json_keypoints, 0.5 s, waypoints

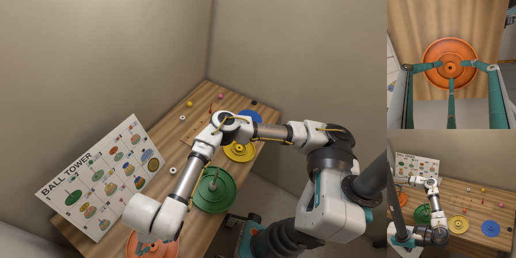R 509 290 70, -1 0 -100, -74 67 1, 53, tips 0 -33 199, 29 17 199, -29 17 199. Base. Camera 357 387 862, 24 -60 -76, -91 -42 5
{"arm": {"points": [510.1, 290.1, 189.8, 536.2, 265.4, 69.6, 481.5, 314.5, 70.1], "thumb": [0.0, -32.8, 198.8], "index": [28.7, 16.9, 199.2], "middle": [-28.9, 16.5, 199.2]}, "base": [0.0, 0.0, 0.000]}

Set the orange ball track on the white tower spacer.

{"arm": {"points": [515.9, 307.7, 178.1, 542.8, 282.9, 58.1, 488.0, 332.0, 58.2], "thumb": [0.0, -32.5, 198.8], "index": [29.0, 17.0, 199.1], "middle": [-28.6, 16.7, 199.2]}}
